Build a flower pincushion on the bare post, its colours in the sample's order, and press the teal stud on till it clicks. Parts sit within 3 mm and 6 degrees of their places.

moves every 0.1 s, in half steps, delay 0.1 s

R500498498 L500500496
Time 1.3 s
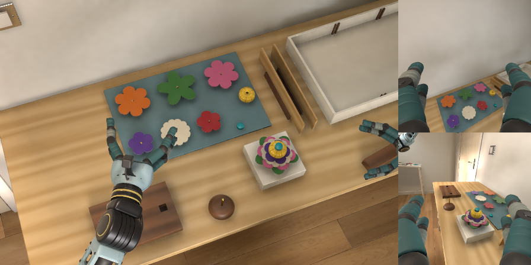C562 R612805402400507500499488599112t519434631i519566631m481566631r481434631e672760337 L472749381512507599599501488112t519566631i519434631m481434631r481566631e435783267

B501498503
B504493512
B509485524
B514477536
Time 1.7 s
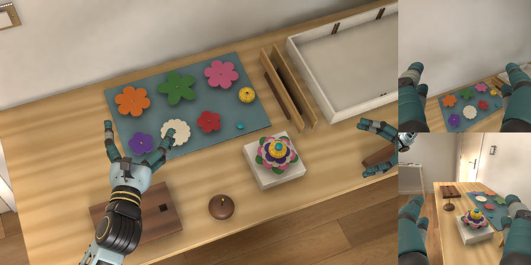C562 R610804404400507497497488599112t519434631i519566631m481566631r481434631e672760340 L471749379510507599599501490112t519566631i519434631m481434631r481566631e436783266

B518471547
L506498504 B521466557
B525461565
B528457571
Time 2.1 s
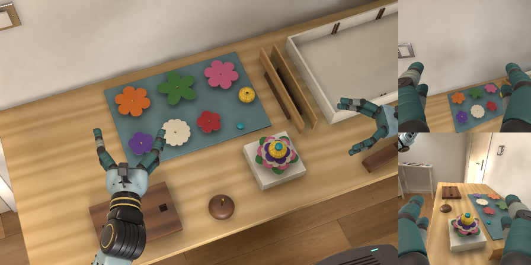C562 R600805421402507483482489598112t519434631i519566631m481566631r481434631e670760363 L466749376495507600600501505112t519566631i519434631m481434631r481566631e447783259

B529455575
B530453578
B531453579
B531454577
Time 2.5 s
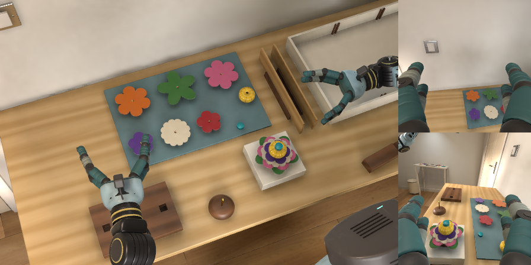C562 R579805443408507461460488591112t519434631i519566631m481566631r481434631e661760401 L458749369473507596596501527112t519566631i519434631m481434631r481566631e466783251

B529456574
B526459569
B523463561
B520468552
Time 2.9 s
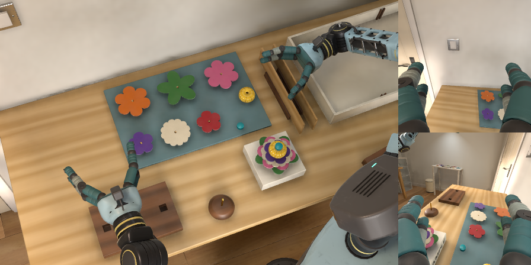C562 R555805459419507442442489581112t519434631i519566631m481566631r481434631e643760437 L453749361453507588588501547112t519566631i519434631m481434631r481566631e486783246

B516474542
B512481531
B507488519
B503495508
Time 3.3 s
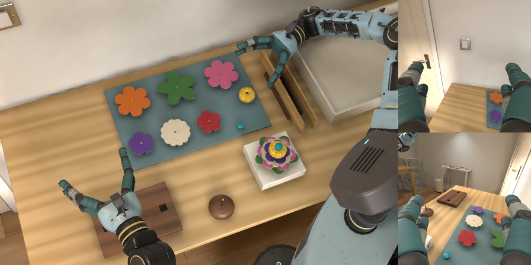C562 R541805465426507433433489573112t519434631i519566631m481566631r481434631e630760455 L451749357443507582582501557112t519566631i519434631m481434631r481566631e498783246

hold
hold
hold
hold
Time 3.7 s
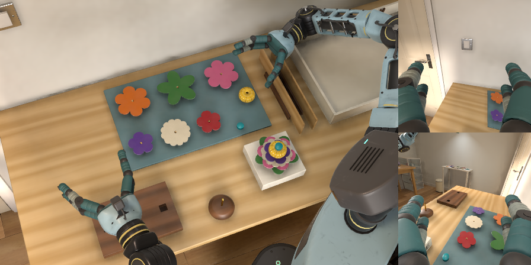C562 R541805465426507433433488573112t519434631i519566631m481566631r481434631e628760457 L451749355443507582582501557112t519566631i519434631m481434631r481566631e500783246

hold
hold
hold
R502502494502508494500t500505500i500495500m500495500r500505500
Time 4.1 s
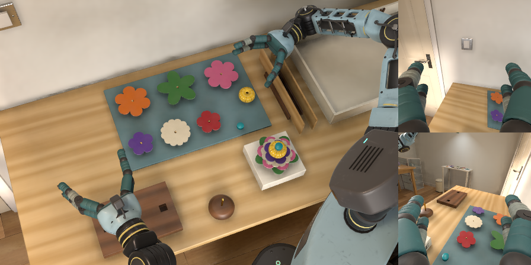C562 R540805465426507433433488573112t519434631i519566631m481566631r481434631e628760457 L451749356443507582582501557112t519566631i519434631m481434631r481566631e500783246

R502506490504516488500
R502512486506526482500t500505500
R500516484506534478500t500504500i500496500m500496500r500504500
R498520484506540476500t500504500i500496500m500496500r500504500
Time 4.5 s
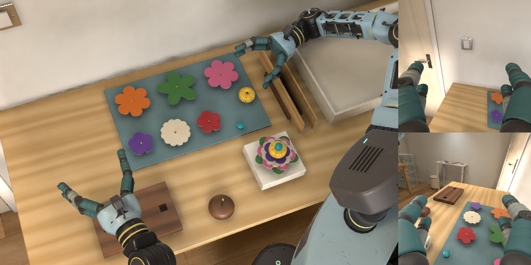C562 R540806464421513440439491579105t519440631i519561631m481561631r481439631e633759456 L451749356443507582582501557112t519566631i519434631m481434631r481566631e500783246

R496520486504542476500t500502500i500498500m500498500r500502500
R492522490504544476500t500507501i500489502m500489502r500511502
R490524492502546476500t500501500i500498500m500498500r500502500
R488524496502546478500t500507501i500490502m500490502r500510502
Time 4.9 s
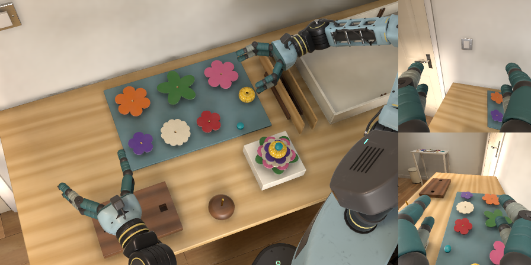C562 R539810463412525460458496590093t519445632i519554632m481554632r481446632e640754452 L451749356443507582582501557112t519566631i519434631m481434631r481566631e500783246

R488524500500546478500t500498499i500503499m500503499r500497499
R484526504500546480500
R480526506498548480500
R476526508498548482500
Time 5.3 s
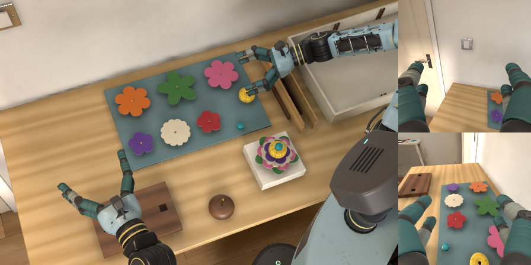C562 R536814464408535483482499598093t519445631i519554632m481554632r481446632e643750449 L451749356443507582582501557112t519566631i519434631m481434631r481566631e500783246

R476528510496548482500
R474528512496548482500
R470528512494548484500
R464528512494548484500
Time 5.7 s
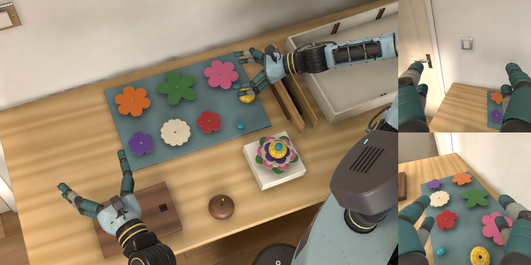C562 R532819467410544507508502600096t519444631i519556632m481556632r481444632e648758449 L451749356443507582582501557112t519566631i519434631m481434631r481566631e499783246

R458528514494548486500
R454526518494550488500
R452526522494552490500
R450526526494552490500
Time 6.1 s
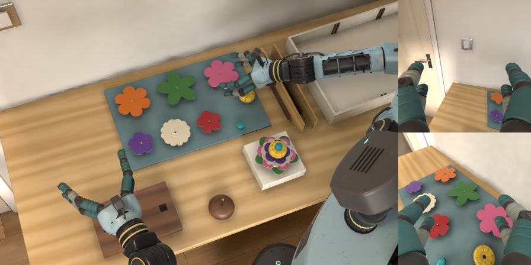C562 R526824470419552527533504594096t519444631i519556631m481556631r481444631e646777453 L451749356443507582582501557112t519566631i519434631m481434631r481566631e499783246

R448528526494552490500
R444530528492550490500
R442532526490550490500
R436534526490550488500e372588486
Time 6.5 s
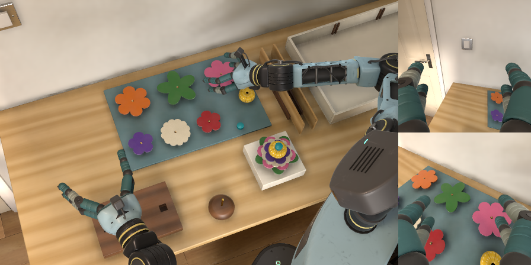C562 R518829475432558545558505582096t519444631i519556631m481556631r481444631e634796454 L451749356443507582582501557112t519566631i519434631m481434631r481566631e500783246

R432536524490550488500e364572480
R426538522488550488500e354556472
R422540520488550488500e350542464
R418542516486546486500e346524458
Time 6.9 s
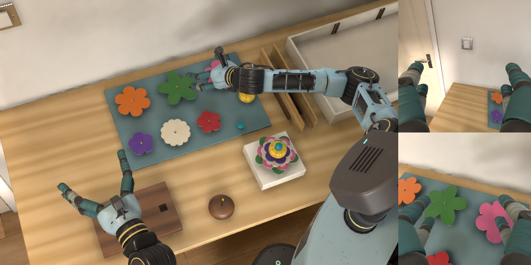C562 R507835479449565556577505563096t519444631i519556631m481556631r481444631e614809452 L450749356443507582582501557112t519566631i519434631m481434631r481566631e499783246

R416542510486542486500
R418538504486534486500
R426536498486528486500
R440528494488520488500
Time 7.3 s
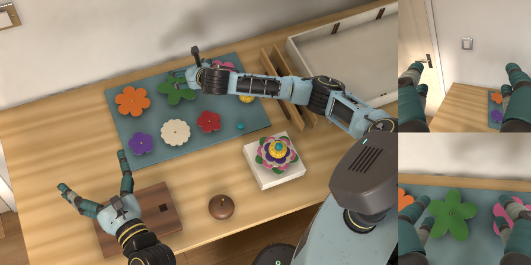C562 R494842481468574560590503544096t519444631i519556631m481556631r481444631e591811445 L450749356443507582582501557112t519566631i519434631m481434631r481566631e500783246

R454524490490514490500
R472516492494508494500
hold
hold
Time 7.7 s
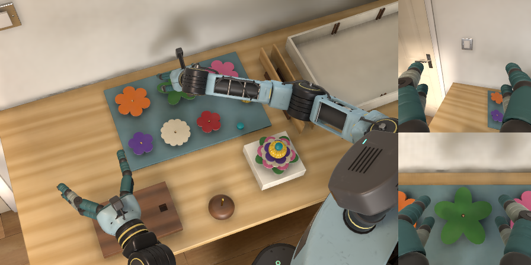C562 R487846480477578558593500537096t519444631i519556631m481556631r481444631e576808438 L450749355443507582582501557112t519566631i519434631m481434631r481566631e500783246

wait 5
R504498502
hold
hold
hold
R504512498
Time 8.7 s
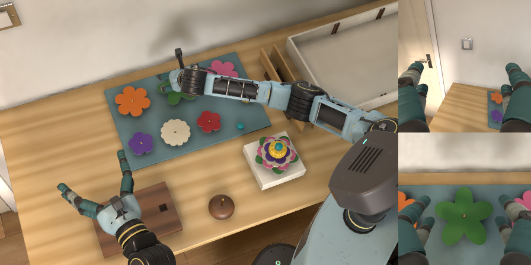C562 R487846480477578558593500537096t519444631i519556631m481556631r481444631e575808438 L450749356443507582582501557112t519566631i519434631m481434631r481566631e500783246

R504524498
R504538496
R502544496
R502542496
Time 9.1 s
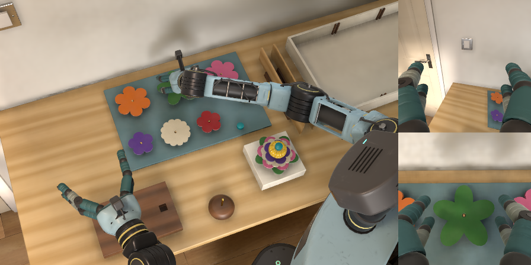C562 R487849480477578558593500537096t519444631i519556631m481556631r481444631e576809437 L450749355443507582582501557112t519566631i519434631m481434631r481566631e500783246

R502536498
R502528498
R504520500
R502512500
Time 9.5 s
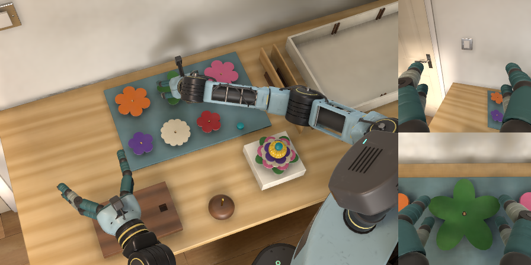C562 R487855480477578558593500537096t519444631i519556631m481556631r481444631e575811435 L450749355443507582582501557112t519566631i519434631m481434631r481566631e500783246

hold
hold
hold
R504498500
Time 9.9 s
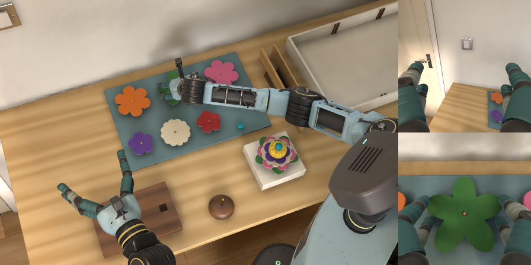C562 R487857480477578558593500537096t519444631i519556631m481556631r481444631e575811435 L450749355443507582582501557112t519566631i519434631m481434631r481566631e500783246

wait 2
Rt500506500i500495499m500495499r500505499
Rt500513500i500489499m500489499r500511499
Rt500512500i500489500m500489500r500511500
Rt500511500i500488500m500488500r500512500
Rt500504500i500493500m500493500r500507500
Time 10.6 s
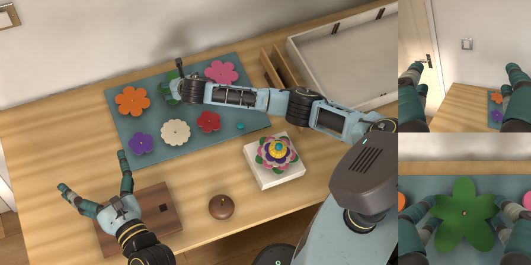C562 R487857480477578558593500537077t519455631i519548631m481548631r481452631e575811435 L450749355443507582582501557112t519566631i519434631m481434631r481566631e500783246

Rt500513499i500479498m500479498r500521498
Rt500522496i500466493m500465493r500535493
Rt500521496i500468492m500464492r500536492
Rt500491501i500512501m500498500r500502500
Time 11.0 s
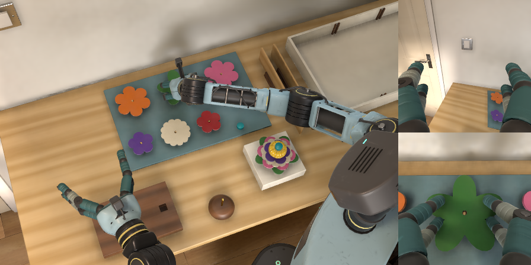C562 R487857480477578558593500537042t519469630i519527630m481541631r481459631e575811435 L450749355443507582582501557112t519566631i519434631m481434631r481566631e500783246

hold
Rm500497500r500503500
Ri500511501
Rt500499500m500495500r500505500
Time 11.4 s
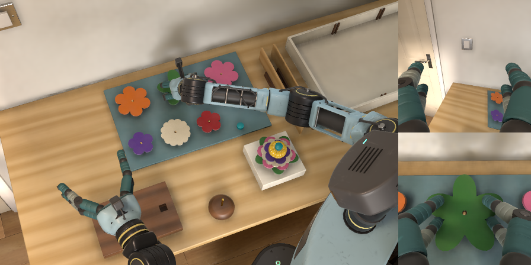C562 R487857480477578558593500537057t519462631i519535631m481542631r481458631e575811435 L450749355443507582582501557112t519566631i519434631m481434631r481566631e500783246

Rm500494500r500506500
R502498500
R502490500m500493500r500507500
R502480500
R504464500500498500500m500492500r500508500
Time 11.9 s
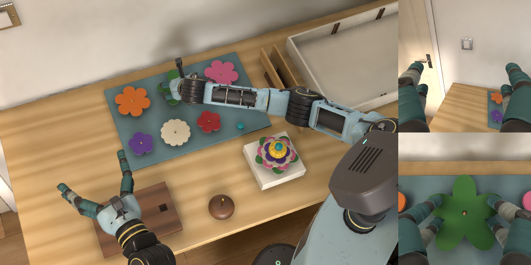C562 R487857480477578558593500537061t519461631i519539631m481542631r481458631e575811435 L450749355443507582582501557112t519566631i519434631m481434631r481566631e500783246

R504448496500496500500e506484518
R510426484500484500500m500491500r500509500
R518412470498474500500
R530414452498462498500m500490500r500510500
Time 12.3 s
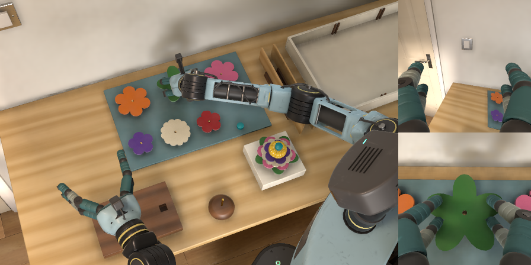C562 R487850479476578557592500539061t519461631i519539631m481542631r481458631e577810438 L450749355443507582582501557112t519566631i519434631m481434631r481566631e500783246

R540428436498456496500
R546450426498450496500m500489500r500511500
R546466422498450496500
R546480422498448496500r500512500e568504526
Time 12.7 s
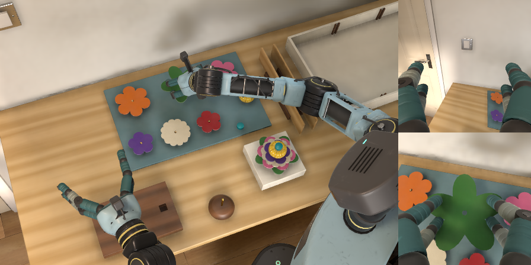C562 R492838470464579550581499558061t519461631i519539631m481541631r481459631e586810444 L450749356443507582582501557112t519566631i519434631m481434631r481566631e500783246

R546490422498448496500m500488500e566502522
R546496422498448496500r500512500e564500520
R544500424498450496500m500487499r500513499e560500518
R542502426498450496500
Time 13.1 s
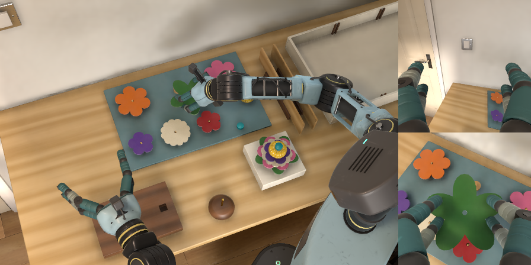C562 R498835458453579539562498578061t519461631i519539631m481541631r481459631e597811447 L450749356443507582582501557112t519566631i519434631m481434631r481566631e500782246

R542502428498448496500m500486499
R542500428498448496500r500514499
R542500428498448496500m500486499
R542500428498448496500m500485499
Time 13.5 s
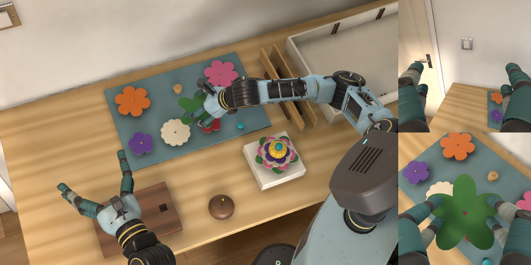C562 R504836446446581525538497592061t519461631i519539631m481541631r481459631e606811450 L450749356443507582582501557112t519566631i519434631m481434631r481566631e500783246

R542500426496448496500r500515498
R544500424496448496500m500485498
R544500424496448496500m500484498
R546500422498448496500r500516498
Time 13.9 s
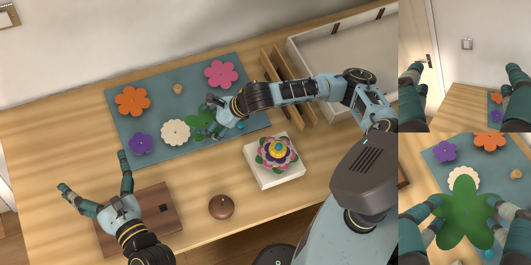C562 R511836434443582509512497599061t519461631i519539631m481541631r481459631e613809451 L450749356443507582582501557112t519566631i519434631m481434631r481566631e500783246

R548500420498448496500m500484498
R552500414498448496500m500483498e528484508
R554502410498450498500r500517498
R554504408496452498500
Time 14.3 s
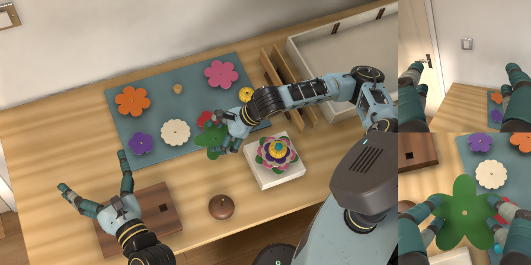C562 R518836422444583493484498599062t519461631i519539631m481541631r481459631e618808452 L450749356443507582582501557112t519566631i519434631m481434631r481566631e500783246

R554506410496456496500
R548504420498464496500m500482498r500518498
R540504436498474498500
R526502458r500519498
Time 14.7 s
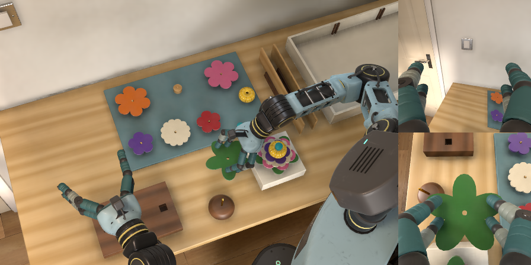C562 R526836408449583479461499592062t519461631i519539631m481541631r481459631e621807452 L451749356443507582582501557112t519566631i519434631m481434631r481566631e500783246

R516502476498492500500
Rm500481497
R504500496r500520498
hold
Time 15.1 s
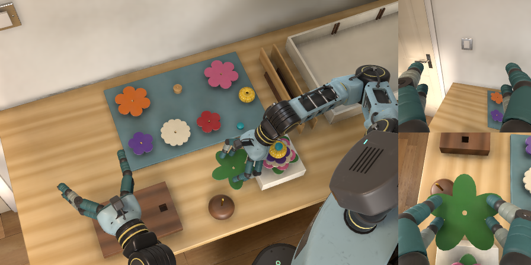C562 R529837402451583476455500589062t519461631i519539631m481541631r481459631e621807452 L450749356443507582582501557112t519566631i519434631m481434631r481566631e500783246

Rm500480498
Rr500521498
hold
R498500490
R492500470m500479497r500521497
R482504444500500498500
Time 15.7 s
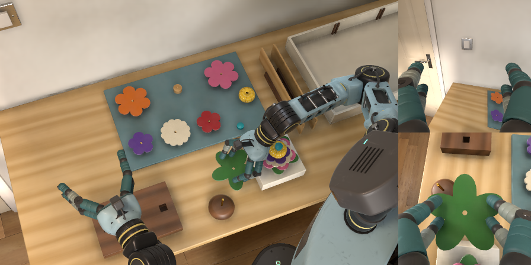C562 R529837401451583475455500589062t519461631i519539631m481541631r481460631e621807452 L451749356443507582582501557112t519566631i519434631m481434631r481566631e500783246

R474506420m500478497r500522497
R470512410500500498500
R472518414500500498500
R478522430m500477497
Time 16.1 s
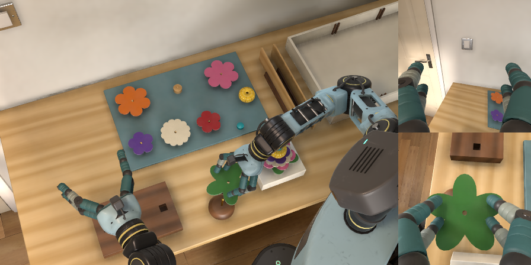C562 R525838390452584475455500589062t519461631i519539631m481541631r481460631e611814448 L450749356443507582582501557112t519566631i519434631m481434631r481566631e499783246

R486526454
R494522474r500523497
hold
Rm500476497
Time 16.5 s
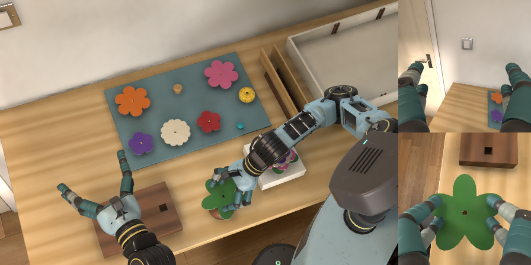C562 R522842382452584475455501589062t519461631i519539631m481541631r481460631e604819443 L450749355443507582582501557112t519566631i519434631m481434631r481566631e500783246

R502502498
Rr500524496
hold
Rm500475496
R504500500
R504504500
R504508500r500525496
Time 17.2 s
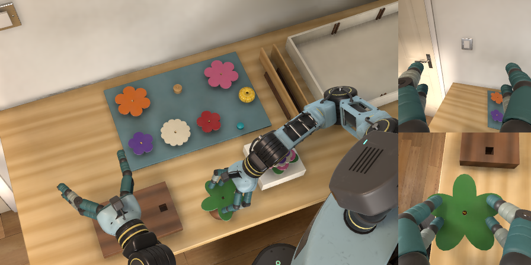C562 R522843382452584475455501589062t519461631i519539631m481540631r481460631e604820443 L450749355443507582582501557112t519566631i519434631m481434631r481566631e500783246

R502512500m500474496
R502516500
R502518500
R502522502r500526496
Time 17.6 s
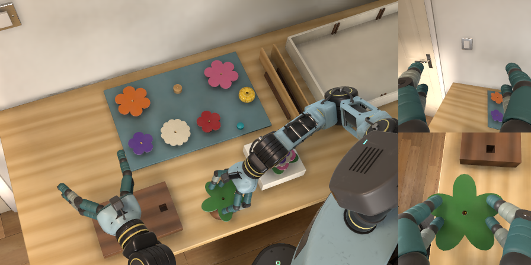C562 R522845382452584475455501589062t519461631i519539631m481540631r481460631e604820443 L450749355443507582582501557112t519566631i519434631m481434631r481566631e500783246

R502528502
R502536500m500473496
R504546500r500526495
R504546500e512504498
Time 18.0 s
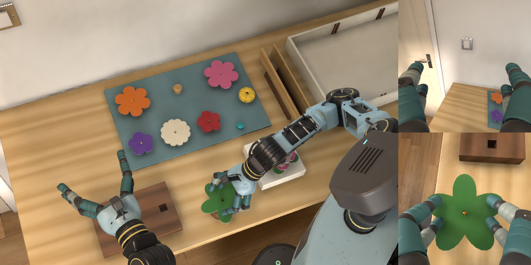C562 R522849382452584475455501589062t519461631i519539631m481540631r481460631e606821442 L450749355443507582582501557112t519566631i519434631m481434631r481566631e500783246

R504540500r500527495
R502528500500500500500m500473495
Rm500472495
hold
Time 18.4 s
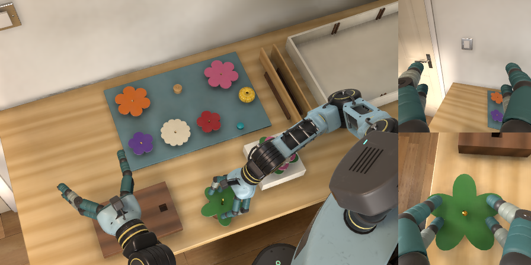C562 R522856382452584475455501589062t519461631i519539631m481540631r481460631e608822442 L450749355443507582582501557112t519566631i519434631m481434631r481566631e499783246

R502502500r500528495
hold
hold
Rm500471495
Rt500488500i500512500m500483499r500516499
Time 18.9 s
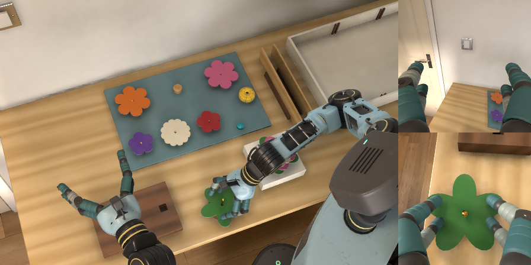C562 R522857382453584475455501589062t519461631i519539631m481540631r481460631e608822442 L450749355443507582582501557112t519566631i519434631m481434631r481566631e499783246

Rt500479500i500523500m500497504r500503504
Rt500481500m500501505r500499505
Rt500488499m500505504r500495504
Rt500495500m500508502r500492502
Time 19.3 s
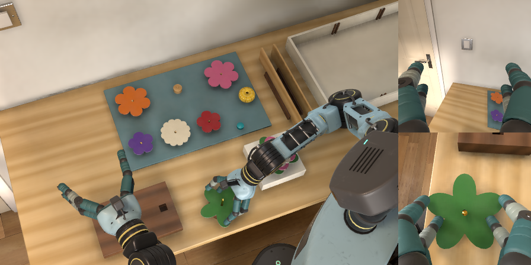C562 R522856382453584475455501589101t519441631i519558631m481543635r481458635e608822442 L451749355443507582582501557112t519566631i519434631m481434631r481566631e499783246

R500502500m500511500r500489500
Rm500512498r500488498
Ri500501500m500512497r500488497
R502488500m500509496r500491496
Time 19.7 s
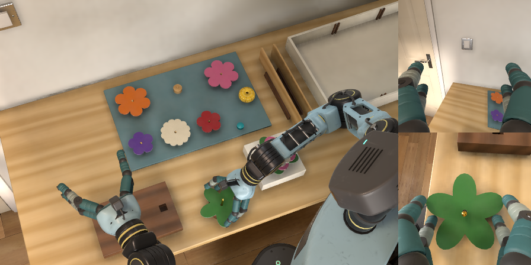C562 R522857382453585475455501589107t519438631i519561631m481554635r481446635e608822442 L450749355443507582582501557112t519566631i519434631m481434631r481566631e499783247

R502468500m500506497r500494497
R502440502
R502412504500502500500
R502404528500508500500
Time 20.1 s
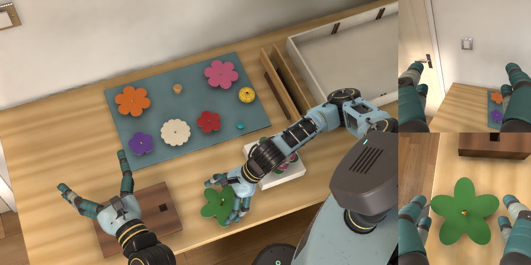C562 R522851382452584475455501589108t519438631i519562631m481561632r481439632e607821442 L450749355443507582582501557112t519566631i519434631m481434631r481566631e499783246

R500412564500520500500
R500436598502532502500
R500464620502542502500
R500486626502546502500e556464528
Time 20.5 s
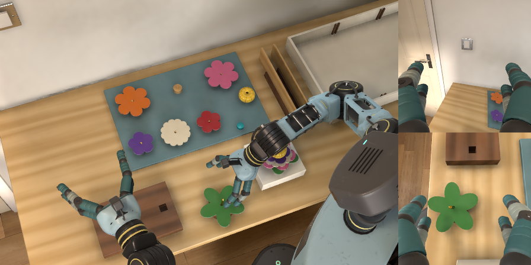C562 R522838392450584481465501594108t519438631i519562631m481562631r481438631e606817446 L450749355443507582582501557112t519566631i519434631m481434631r481566631e499783246

R500498624502550502500e554468524
R500502618502550502500
R500504612502552502500
R500504608502552502500
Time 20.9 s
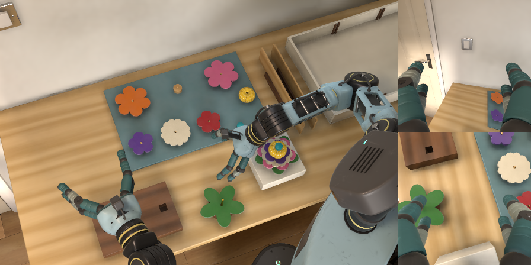C562 R521838412446584495491500600108t519438631i519562631m481562631r481438631e615812450 L451749356443507582582501557112t519566631i519434631m481434631r481566631e500783246

R500504604502552504500
R500502602502550504500
R500502600504550502500
R500502598504552502500
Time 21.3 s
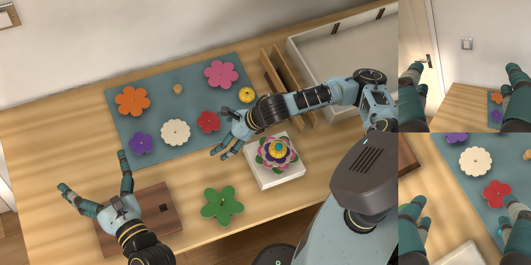C562 R521838429445583510518500598108t519438631i519562631m481562631r481438631e620810451 L450749356443507582582501557112t519566631i519434631m481434631r481566631e500783246

R502504596502552502500
R502504596502552502500
R502504596502550502500
R502502598504550502500e488498502
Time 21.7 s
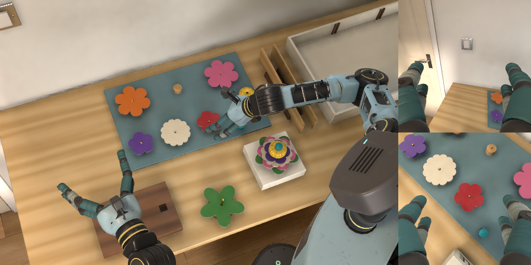C562 R521839445450583526545499589108t519438631i519562631m481562631r481438631e620809451 L450749356443507582582501557112t519566631i519434631m481434631r481566631e500783246

R502502598504550504500
R502502602504552502500
R502504604502552502500
R502504608502552502500
